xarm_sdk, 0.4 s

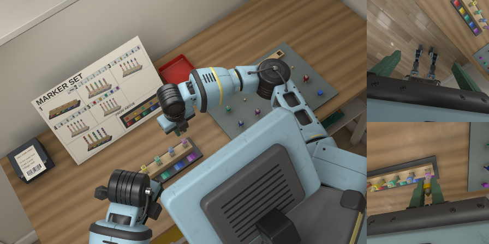R 546 -288 153, 0 0 -100, -49 -87 0, 15. L 423 54 423, 0 0 -100, 0 -100 0, 110. Base. Camera 92 228 1481, 30 -36 -88, -89 -43 -13
right.set_servo_cartesian([546.4, -287.7, 152.9, 179.9, -0.2, -29.6])
right.set_gripper_position(113)
left.set_servo_cartesian([422.7, 54.0, 423.1, -180.0, -0.1, 0.0])
left.set_gripper_position(850)
base.move(0.0, 0.0, 0.0)

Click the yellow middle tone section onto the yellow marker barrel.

right.set_servo_cartesian([592.9, -196.7, 162.7, 180.0, -0.4, -29.6])
right.set_gripper_position(0)
left.set_servo_cartesian([422.7, 54.1, 423.1, -180.0, -0.1, 0.0])
